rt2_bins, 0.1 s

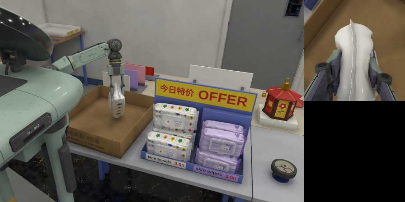R 731 -33 965, -26 -17 -95, -54 84 0, 38. Base. Camera -355 -568 1570, 84 26 -48, 31 -95 3

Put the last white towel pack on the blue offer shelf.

0 129 126 128 116 144 138 190 128 128 128
